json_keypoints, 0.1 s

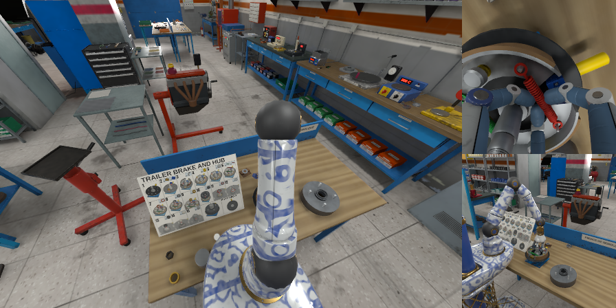R 358 -198 900, 0 1 -100, 56 -83 -1, 12, tips 0 -14 131, 14 8 132, -11 4 131. Base. Head -18 46. Camera 17 126 1616, 66 -21 -72, -31 -95 0
{"arm": {"points": [358.4, -198.2, 1020.4, 349.0, -184.5, 900.5, 366.8, -210.6, 900.3], "thumb": [0.0, -13.7, 130.7], "index": [14.3, 7.5, 132.0], "middle": [-10.7, 4.0, 130.7]}, "base": [0.0, 0.0, 0.000], "head": [-0.313, 0.799]}

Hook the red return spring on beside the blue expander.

{"arm": {"points": [358.3, -198.3, 1022.4, 352.2, -189.3, 902.5, 363.5, -205.9, 902.4], "thumb": [0.0, -10.0, 128.6], "index": [3.1, -0.1, 124.4], "middle": [-2.5, 5.8, 127.8]}, "base": [-0.1, 0.0, 0.000]}
